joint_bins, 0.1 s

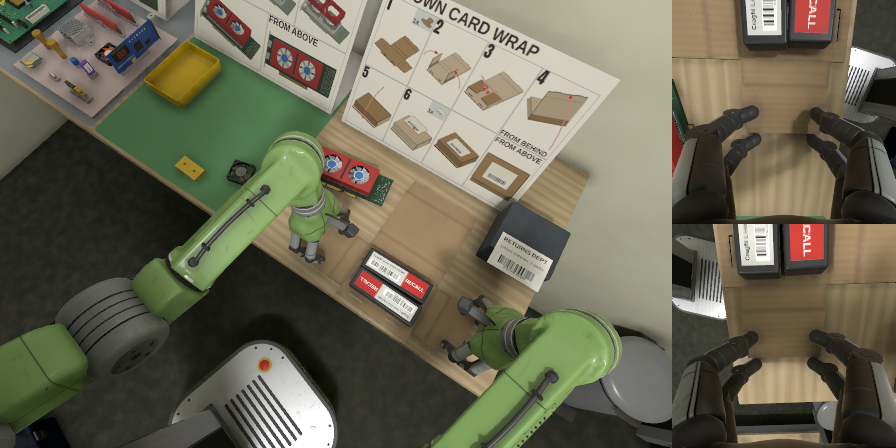R joints -3 -1 60 44 60 -133 40, 534 -128 26, -5 19 -98, 97 25 0, 56, tips 18 -36 147, 18 36 146, -18 36 147, -18 -36 147. L joints 4 -34 83 53 55 -125 56, 456 177 24, 5 -18 -98, -97 -25 0, 55, tips 18 35 146, 18 -36 146, -18 -35 147, -18 36 147. Torso joints 728. Base. Camera 318 0 717, 24 25 -94, 76 -65 2

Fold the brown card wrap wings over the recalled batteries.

127 126 133 127 131 124 132 113 128 128 128 128 128 128 128 128 128 128 128 128 127 127 132 127 130 124 132 112 128 128 128 128 128 128 128 128 128 128 128 128 128 128 128 128
